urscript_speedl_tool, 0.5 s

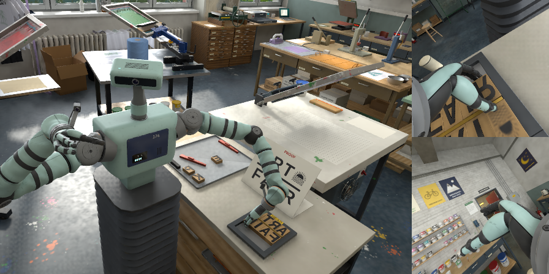R -241 406 638, 93 -3 -38, -36 -35 -86, 81, tips 13 -10 103, 18 89 104, 3 90 105. L 307 1051 1111, -3 92 40, 74 -25 63, 66, tips 13 0 105, 18 -79 105, 3 -79 106. Base. Camera 1083, 4 49 87, 100 -9 0

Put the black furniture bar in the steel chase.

speedl(in_tool([0.000, 0.000, 0.001, 0.00, 0.00, 0.00]), a=5) # right
rq_move(0) # right
set_thumb([0.000, 0.000, 0.000]) # right
set_index([0.000, 0.000, 0.000]) # right
set_middle([0.000, 0.000, 0.000]) # right
speedl(in_tool([0.032, 0.007, -0.047, 0.03, -0.02, 0.01]), a=5) # left
rq_move(80) # left
set_thumb([0.000, -0.013, 0.000]) # left
set_index([0.000, 0.018, 0.000]) # left
set_middle([-0.001, 0.015, 0.000]) # left
set_base([0.000, 0.000, 0.000])
